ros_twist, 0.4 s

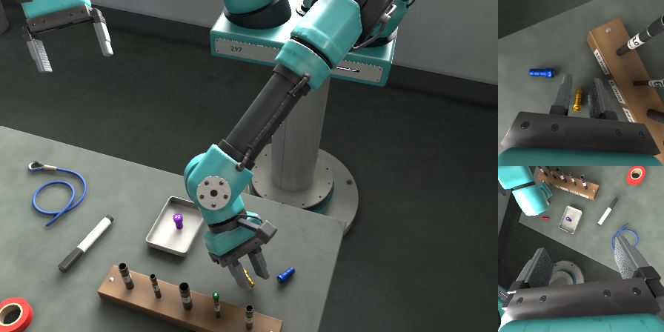R 635 -282 319, 48 42 -77, 51 -85 -14, 94. L 787 69 36, 42 52 -74, 78 -62 1, 28. Camera 1173 179 788, -63 -19 -75, -29 96 0

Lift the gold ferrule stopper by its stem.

right_twist: {linear: {x: 0.000, y: 0.000, z: 0.000}, angular: {x: 0.00, y: 0.00, z: 0.00}}
right_gripper: {position: 0.094}
left_twist: {linear: {x: 0.002, y: 0.002, z: -0.027}, angular: {x: 0.00, y: 0.00, z: 0.00}}
left_gripper: {position: 0.028}
